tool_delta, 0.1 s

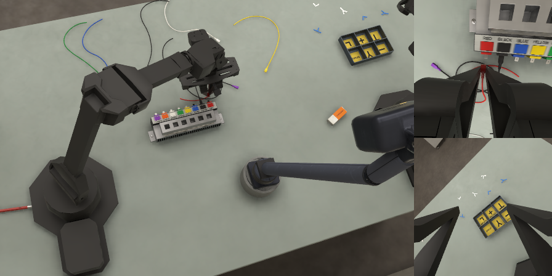R 679 1058 789, -17 78 60, 91 36 -20, 66. L 158 1207 594, 8 100 -3, -94 6 -32, 6. Camera 2057, 12 93 35, 99 -13 0

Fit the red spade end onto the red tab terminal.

R500500500500500500500 L501501503498501501495
